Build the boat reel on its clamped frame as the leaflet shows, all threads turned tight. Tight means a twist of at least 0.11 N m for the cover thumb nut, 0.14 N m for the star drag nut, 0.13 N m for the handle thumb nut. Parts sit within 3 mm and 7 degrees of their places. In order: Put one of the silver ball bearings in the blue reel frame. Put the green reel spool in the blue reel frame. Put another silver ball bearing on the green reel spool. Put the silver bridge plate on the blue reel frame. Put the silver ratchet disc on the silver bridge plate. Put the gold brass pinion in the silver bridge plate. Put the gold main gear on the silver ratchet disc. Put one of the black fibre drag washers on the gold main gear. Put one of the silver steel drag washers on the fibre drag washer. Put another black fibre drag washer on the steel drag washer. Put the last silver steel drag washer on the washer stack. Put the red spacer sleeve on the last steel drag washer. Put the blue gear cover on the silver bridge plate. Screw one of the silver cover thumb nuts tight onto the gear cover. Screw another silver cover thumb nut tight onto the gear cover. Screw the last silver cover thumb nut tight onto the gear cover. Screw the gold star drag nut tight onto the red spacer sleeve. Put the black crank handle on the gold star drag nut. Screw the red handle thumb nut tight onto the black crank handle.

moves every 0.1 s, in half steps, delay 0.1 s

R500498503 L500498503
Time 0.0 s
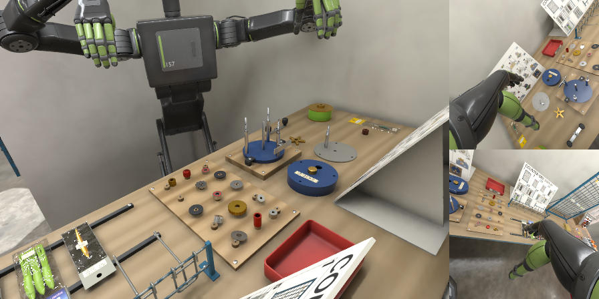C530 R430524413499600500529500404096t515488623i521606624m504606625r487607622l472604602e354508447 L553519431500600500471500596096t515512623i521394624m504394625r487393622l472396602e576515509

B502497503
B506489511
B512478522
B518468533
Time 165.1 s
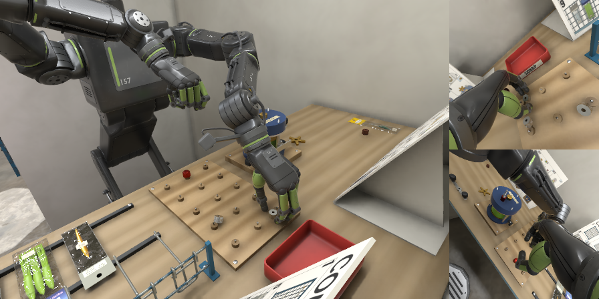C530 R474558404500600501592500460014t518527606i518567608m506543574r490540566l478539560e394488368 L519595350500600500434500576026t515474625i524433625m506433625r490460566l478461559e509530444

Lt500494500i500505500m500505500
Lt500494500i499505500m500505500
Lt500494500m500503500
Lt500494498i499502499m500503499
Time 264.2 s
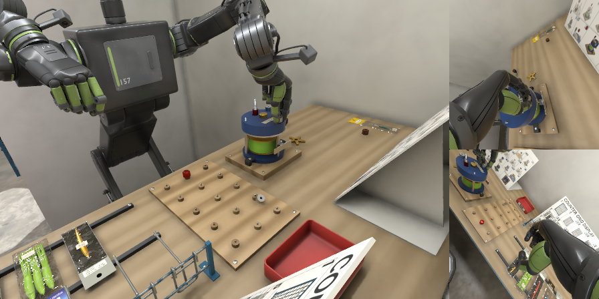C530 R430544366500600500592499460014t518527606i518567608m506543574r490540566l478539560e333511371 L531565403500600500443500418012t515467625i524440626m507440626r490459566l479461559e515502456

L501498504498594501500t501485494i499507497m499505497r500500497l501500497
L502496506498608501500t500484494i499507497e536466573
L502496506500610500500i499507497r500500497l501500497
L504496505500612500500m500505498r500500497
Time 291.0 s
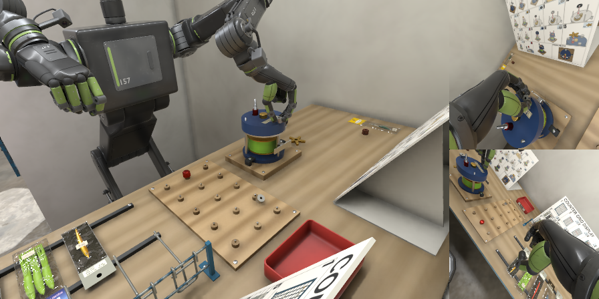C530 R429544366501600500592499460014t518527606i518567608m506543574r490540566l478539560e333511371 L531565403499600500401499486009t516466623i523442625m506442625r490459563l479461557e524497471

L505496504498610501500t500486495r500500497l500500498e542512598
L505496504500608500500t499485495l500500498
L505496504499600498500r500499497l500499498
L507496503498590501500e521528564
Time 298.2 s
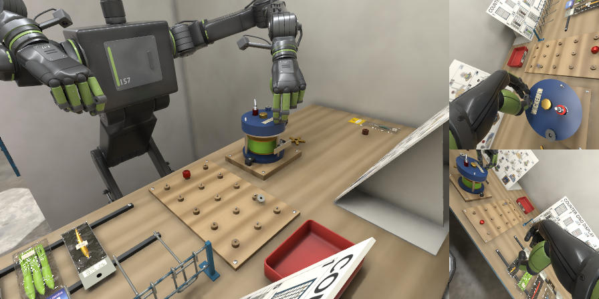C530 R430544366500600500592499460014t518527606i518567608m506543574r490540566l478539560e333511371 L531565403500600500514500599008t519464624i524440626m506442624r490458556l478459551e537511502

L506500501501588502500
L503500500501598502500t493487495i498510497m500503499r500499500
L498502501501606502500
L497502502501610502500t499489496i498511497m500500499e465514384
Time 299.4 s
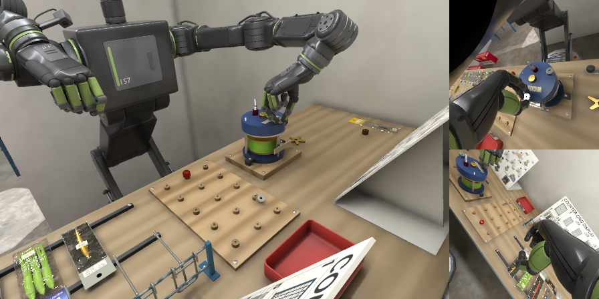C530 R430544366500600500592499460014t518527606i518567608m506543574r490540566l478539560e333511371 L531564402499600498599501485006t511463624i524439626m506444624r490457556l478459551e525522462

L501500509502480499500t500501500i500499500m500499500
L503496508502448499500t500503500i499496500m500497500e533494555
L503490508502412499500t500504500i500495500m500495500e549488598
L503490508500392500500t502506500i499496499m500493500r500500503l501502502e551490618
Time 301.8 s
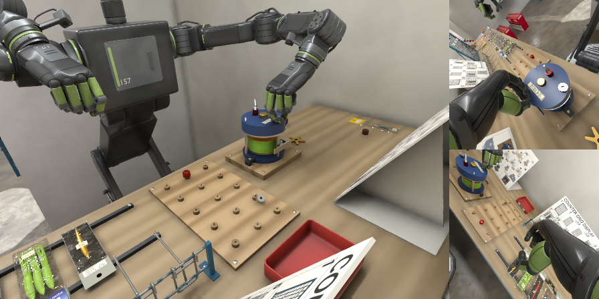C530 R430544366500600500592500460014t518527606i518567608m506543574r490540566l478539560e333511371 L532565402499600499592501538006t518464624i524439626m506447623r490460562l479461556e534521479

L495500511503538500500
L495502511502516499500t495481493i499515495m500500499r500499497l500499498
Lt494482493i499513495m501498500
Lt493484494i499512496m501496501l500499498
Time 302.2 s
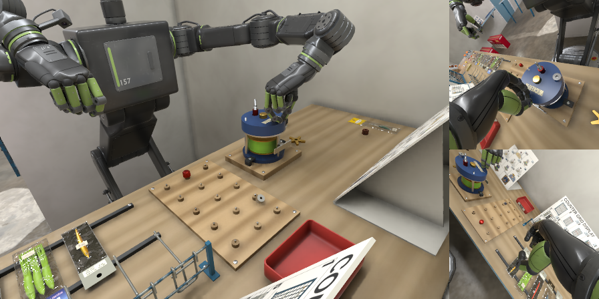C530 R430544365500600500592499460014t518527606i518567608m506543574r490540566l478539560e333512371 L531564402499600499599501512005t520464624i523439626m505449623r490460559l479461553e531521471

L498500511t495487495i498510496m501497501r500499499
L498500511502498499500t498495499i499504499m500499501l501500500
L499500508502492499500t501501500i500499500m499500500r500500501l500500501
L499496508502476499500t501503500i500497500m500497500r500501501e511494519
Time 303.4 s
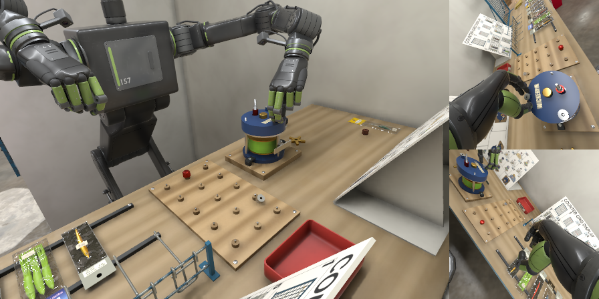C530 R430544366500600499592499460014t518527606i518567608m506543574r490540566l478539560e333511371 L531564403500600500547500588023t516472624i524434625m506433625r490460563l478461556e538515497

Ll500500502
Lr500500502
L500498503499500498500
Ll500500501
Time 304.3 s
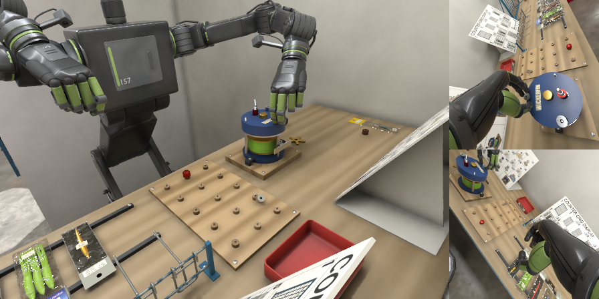C530 R430544366500600500592499460014t518527606i518567608m506543574r490540566l478539560e333511371 L531565403500600499540501592018t515470624i524437625m506437625r490460566l478461560e538515499

L498500501500542500500i499500500m500504500
L498500501501554502500t500496500i500499500
L500500503501556502500t500494498i499504499m500502499r500500499l500500499
L500500503500556500500t500486495i499510497m500506497r500500497l501500497e491510450
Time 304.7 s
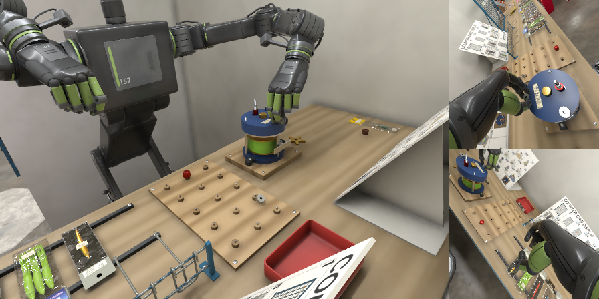C530 R430544366500600500592499460014t518527606i518567608m506543574r490540566l478539560e333511371 L531565403500600500562500579012t516466625i524438626m506442626r490460566l478461560e538518493

L497500502500556500500t501478491i498513496m500510495
L496500505500556500500r500500497l501499497
L496500508501556502500t500480492r500500497l501500497
L496500508503556500500m499507496l500500498
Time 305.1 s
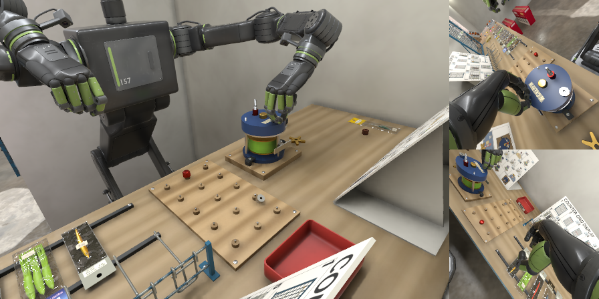C530 R430544366500600500592500460014t518527606i518567608m506543574r490540566l478539560e333511371 L531565402500600499588501547008t517464624i524439625m506444625r490460563l479461557e535520482

L494500509502554499500r500500497l500500498
L495500511502538499500e479494458
Lt497480492m501504498r499500497l500499498e490496480
hold
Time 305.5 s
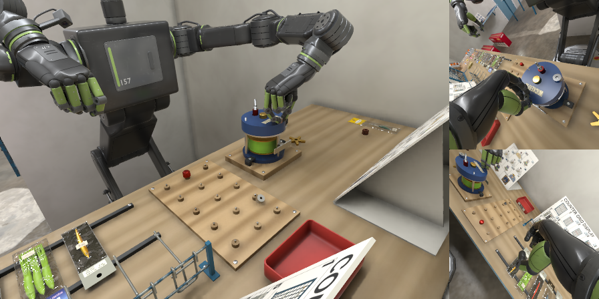C530 R430544366500600500592499460014t518527606i518567608m506543574r490540566l478539560e333512371 L531565402499600499599501513006t519464624i523439625m505447624r491460560l479460554e531521471

hold
L497500510502498499500t496483493i499510496m500503498r500499499l500499499
L499498508502494499500t498493498i499504499m500501499
L497494507t500501500i500499500m500499500r500500501l500500501
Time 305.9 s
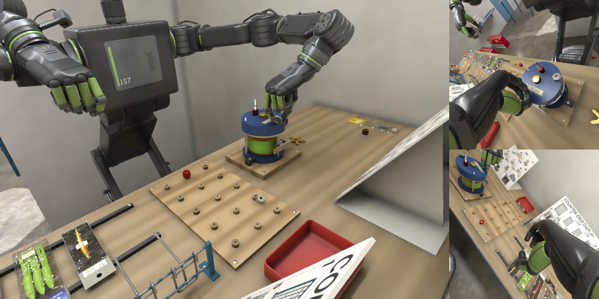C530 R430544366500600500592499460014t518527606i518567608m506543574r490540566l478539560e333511371 L531565402499600499599501512007t519464624i524439625m505447624r490460558l478459552e531521471

L497486507t500503500i500497500m500497500r500501501l500501501
L497474507502502499500t500504500i500495500m500495500
L499464506500506500500t498506500i500494500m500490500r500500502l501501502
L500474503t497505500i500498500m501490501r500500502l501501504
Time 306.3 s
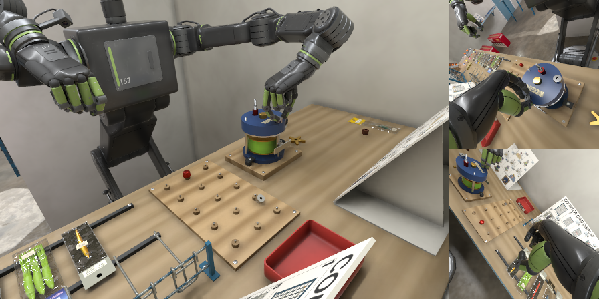C530 R430544366500600500592499460014t518527606i518567608m506543574r490540566l478539560e333511371 L531562403500600500599500513013t519468624i524436625m505443624r490460559l478460553e530520471

Lt497503500m501494501r500499504
Lm501498501r500500504l500500503
Lt499500500r500500504l500500503
R502498506500502500500 L500498500500498500500t499502500i500498500m500498500r500500502l500500502
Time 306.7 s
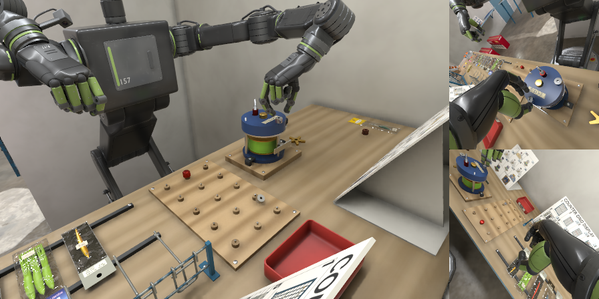C530 R430544366500600500592499460014t518527606i518567608m506543574r490540566l478539560e333511371 L531559403500600499599501511023t516472624i524434625m506434625r490460563l479461557e530519470

R515498517500508500500 L495498494500484500500m500498500r500500502l500500502
R532498531500514500500 L490498483500464500500
R552496548500522500500 L489500471499446498500e513492528
R565496559500528500500 L486498463499434498500e513486535
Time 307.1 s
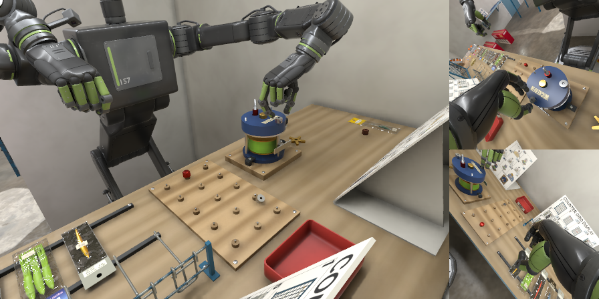C530 R433544369500600500589500455014t518527606i518567608m506543574r490540566l478539560e337508369 L530559400500600500597500524027t515474624i524432625m506432625r490460566l478461560e531519472

R569498561500530500500 L483496460499426498500e513486535
R565498559500530500500 L481496457499422498500e510480530
R550500548500524500500 L478500456497422500500e506476525
R534498533500518500500 L478502456497424500500e499468516
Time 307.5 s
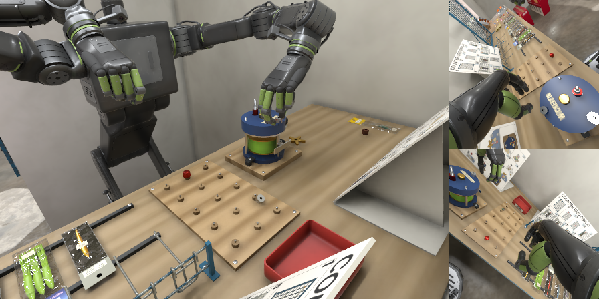C530 R448544381500600500577500437014t518527606i518567608m506543574r490540566l478539560e358491367 L526560391500600501571499570027t515474624i524432625m506432625r490460566l478461560e533515478

R516498518 L479506458499424498500e491458504
L479510458498424497500e481448491
L480514462496424498500e472438478
L481516467496426498500
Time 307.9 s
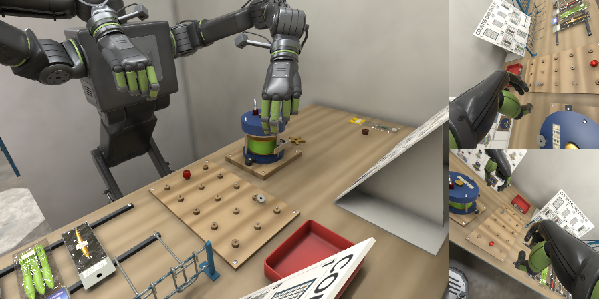C530 R453544386499600500572500431014t518527606i518567608m506543574r490540566l478539560e367486368 L523562382500600501521499598027t515474624i524432625m506432625r490460566l478461560e531506479

L485518469499428498500
L487522472499428498500
L488526474499424498500e455488439
L487530475499422498500e474530440
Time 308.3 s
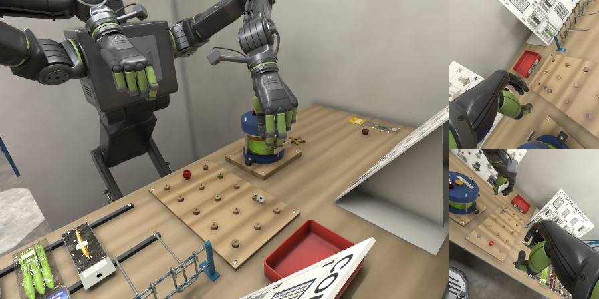C530 R452544386500600500572500431014t518527606i518567608m506543574r490540566l478539560e367486368 L519567375500600501467499594027t515474624i524432625m506432625r490460566l478461560e521494469

L490536475499422498500e482562434
L490536475499422498500e474568430
L488538477499422498500e454560422
L486540478499422498500e436550423
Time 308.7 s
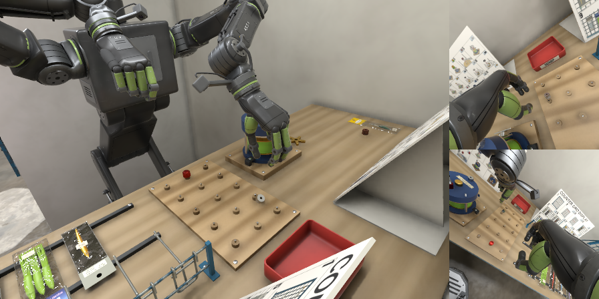C530 R452544385500600500572500431014t518527606i518567608m506543574r490540566l478539560e367486368 L517574369500600501421499561027t515474624i524432625m506432625r490460566l478461560e516504456

L488538479499426498500e434566427
L489534481499430498500e435586434
L491532487500442500500e437582447
L494522492500458500500e443560462
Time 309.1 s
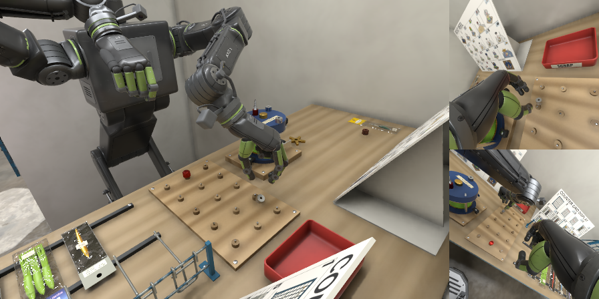C530 R452544385500600500572500431014t518527606i518567608m506543574r490540566l478539560e366486368 L515583364500600500400500510027t515474624i524432625m506432625r490460566l478461560e502518440

L499510498500476500500
hold
hold
L500498503
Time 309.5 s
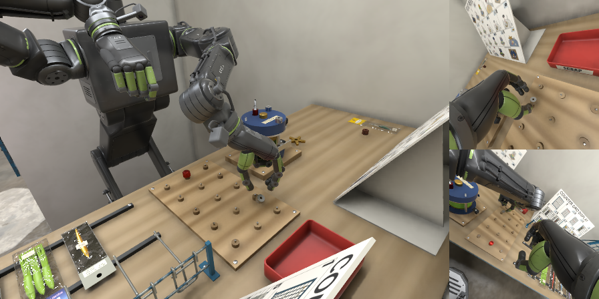C530 R452544385500600500572500431014t518527606i518567608m506543574r490540566l478539560e367486368 L514586362500600501401500489027t515474624i524432625m506432625r490460566l478461560e495526435

hold
hold
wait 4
L499496506
hold
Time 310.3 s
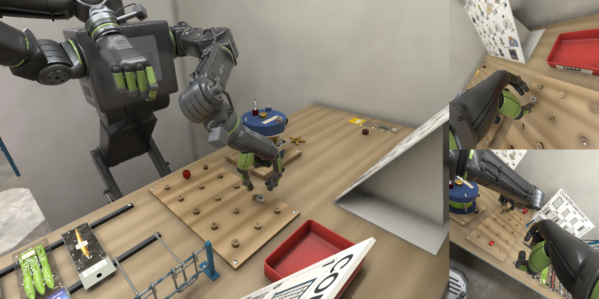C530 R452544385500600500572500431014t518527606i518567608m506543574r490540566l478539560e367486368 L514586362500600501401500489027t515474624i524432625m506432625r490460566l478461560e495526435

hold
L500512503
Re500502500 L500526503e496530498
L498532501499500498500e497538502
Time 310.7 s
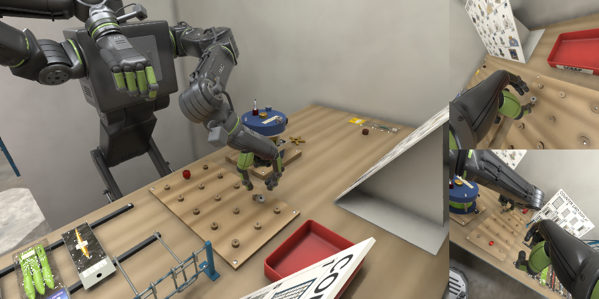C530 R452544385500600500572500431014t518527606i518567608m506543574r490540566l478539560e367486368 L514587362500600500401500489027t515474624i524432625m506432625r490460566l478461560e495527435

L501528502e497534502
L501522502e494528499
L500516503
L498506504
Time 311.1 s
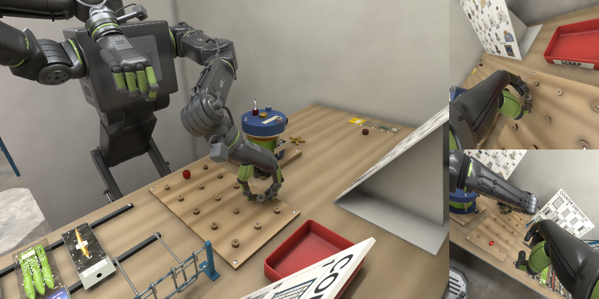C530 R452544385500600500572500431014t518527606i518567608m506543574r490540566l478539560e367486368 L514594362501600500401501489027t515474624i524432625m506432625r490460566l478461560e494534435

hold
hold
hold
Lt500489500i500511500m500511500
Lt500496500i500502500m500502500
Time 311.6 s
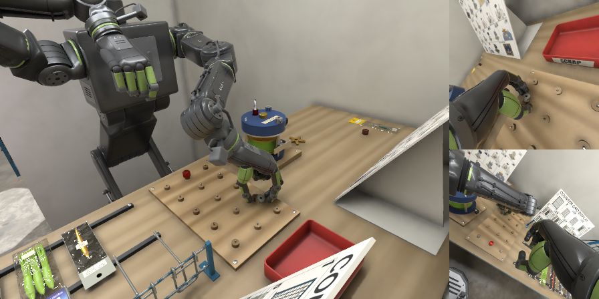C530 R452544385500600500572500431014t518527606i518567608m506543574r490540566l478539560e366486368 L514595362501600500401501489027t515474624i524432625m506432625r490460566l478461560e494535435

Lt500497500i500504500m500503500
Li500502500m500501500
Lt500495499i500505499m500505499l501500499
Lt501491497i499506498m500506498r500500497l501500497
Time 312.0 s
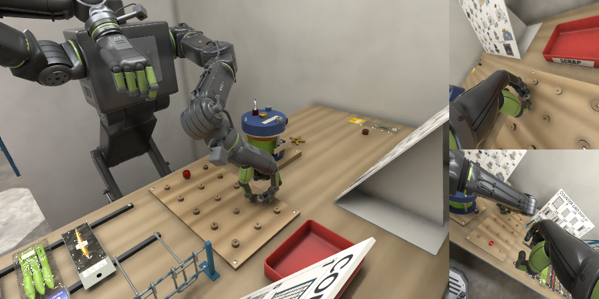C530 R452544385500600500572500431014t518527606i518567608m506543574r490540566l478539560e366486368 L514595362501600500401501489017t515469624i524438626m506437625r490460566l478461560e494535435

Lt501490497i499505498
Lt501494498i499503499m500502499r500500497l501500497
L501496504i499504499r500500497l501500498
L501492504l500500498
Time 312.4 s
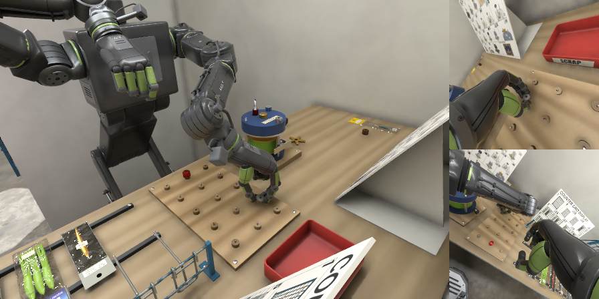C530 R452544385500600500572500431014t518527606i518567608m506543574r490540566l478539560e366486368 L514595362501600500401501489011t515467623i524440625m506441625r490460563l479461557e494535435

L499490498498502501500t500494499r500500497l500500498e497506500
L496492488500508500500m500502499r500500497l500500498e485510496
L496496481500514500500t501493498m500503499l500499498e480510492
L494498477500516500500t501492498r500499498l500499498e477508492
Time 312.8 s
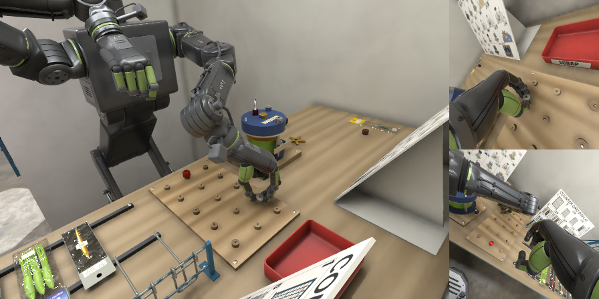C530 R452544385500600500572500431014t518527606i518567608m506543574r490540566l478539560e367486368 L513594361500600500400500492012t515467624i523440625m506441624r490460559l479461554e494535435

L495500484500512500500i500504499e479506491
L497504492500506500500t501492498r500499498l500499499e484510495
L500504500i499505499m499504499r499499499l500499499e491510501
Lt501492498
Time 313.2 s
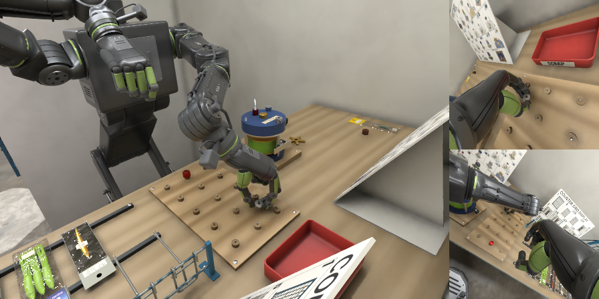C530 R452544385500600500572500431014t518527606i518567608m506543574r490540566l478539560e366486368 L512594356500600500400500501011t515467624i524440625m507441625r490459557l479459552e490537434

Lt501491498r500498499l500499499
hold
hold
L500498503t500496499i500503499m500502499
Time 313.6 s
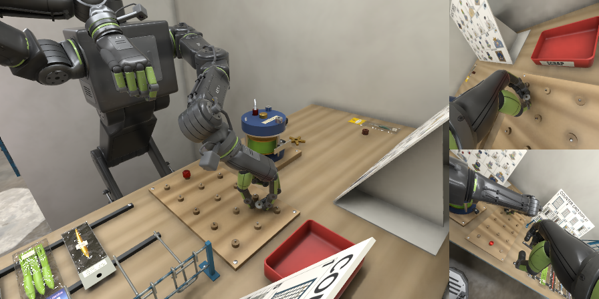C530 R452544385500600500572500431014t518527606i518567608m506543574r490540566l478539560e367486368 L513595356500600500400500501011t515466624i524440626m506442625r490457556l478458551e490538434

Lt500501500i500501500m500501500r500501500
L500498503500502500500t500502500i500498500m500498500
Lt500504500i500495500m500495500
Lt500506500i500491500m500491500r500501502l500501501
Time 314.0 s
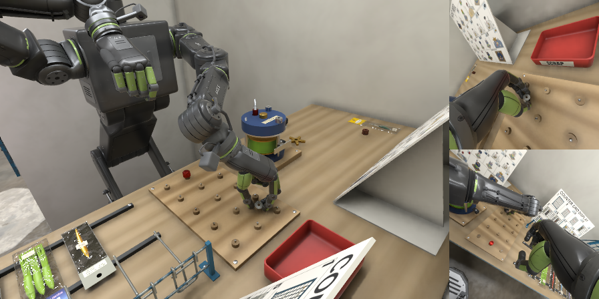C530 R452544385500600500572500431014t518527606i518567608m506543574r490540566l478539560e367486368 L512595356500600500400500501013t515469625i524440626m506441625r490458556l478458551e489538433

Li500494500r500501504l501502505
Ll500501503
Lm501499500r500501506l501501505
Ll500501504
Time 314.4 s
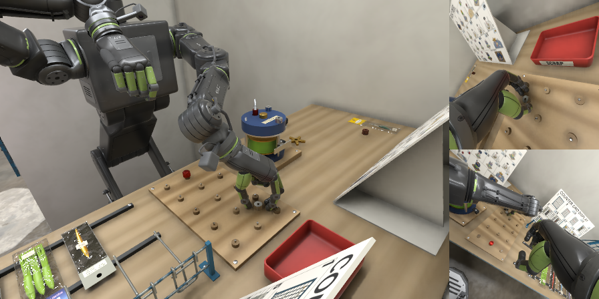C530 R452544385500600500572500431014t518527606i518567608m506543574r490540566l478539560e367486368 L512595356500600500400500502027t515474624i524432626m506432625r491459560l478460554e489538434

Lr500500504
L499498506r500500502l500501502
L497498510r499500502
L497500512l501500501
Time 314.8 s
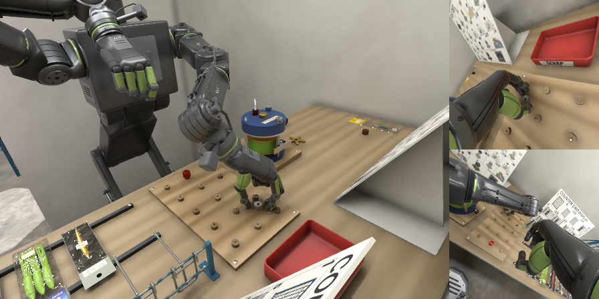C530 R452544385500600500572500431014t518527606i518567608m506543574r490540566l478539560e367486368 L512595356500600500400500501027t515475624i524432626m507432625r491460565l478461558e490538434

Lr500500501
hold
hold
Lt500489500i500511500m500511500
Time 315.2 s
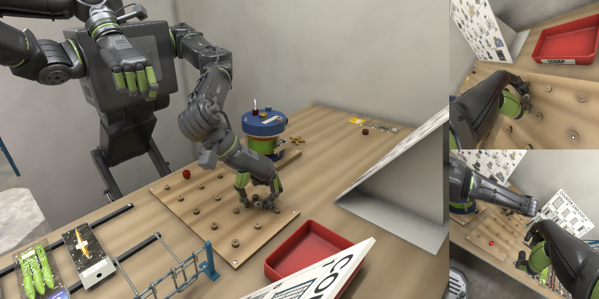C530 R452544385500600500572500431014t518527606i518567608m506543574r490540566l478539560e367486368 L512595358500600500400500501027t515475624i524432626m507432625r490460566l479461559e492538435

Lt501493498i500503499m500502499
Lt502484496i499508498m499507498r500500497l500500498
Lt502477492i498512496m499510496l500500497
L501498502t502480494i498512497r500500497
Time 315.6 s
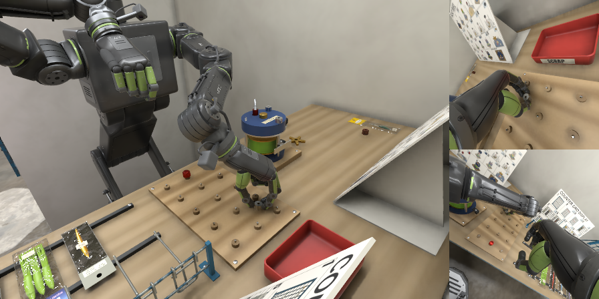C530 R452544385500600500572500431014t518527606i518567608m506543574r490540566l478539560e367486368 L512595357500600500400500501011t516464623i524438625m506439624r490460564l479461558e492538435

Lt501487496i498511497m500506498r500500497l501499497
L500494503r500500497
L500490503r500500497l501499498
L500482503r500500497l500500498
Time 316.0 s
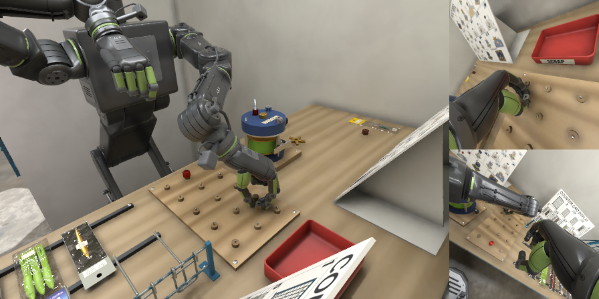C530 R452544385500600500572500431014t518527606i518567608m506543574r490540566l478539560e367486368 L512595357500600500400500502008t515464623i524439625m506441624r491460561l479460555e491538434

L500478503
L501476504i499509497r499499498l500500498
L501476504
L501482504
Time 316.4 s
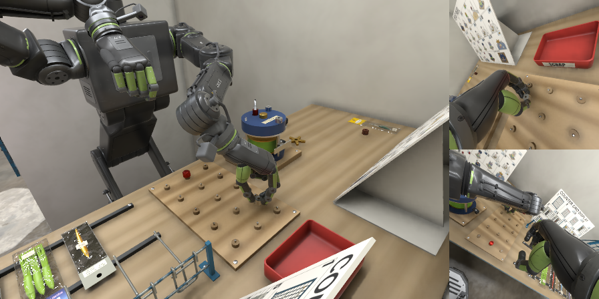C530 R452544385500600500572500431014t518527606i518567608m506543574r490540566l478539560e367486368 L512591357500600500400500502008t515464623i524439625m506441624r490460558l479460552e492536435

Lr500499499l500499499
L500496503
hold
Lt502486495r500499499l500499499
L500488510498498501500
L499468523498496501500
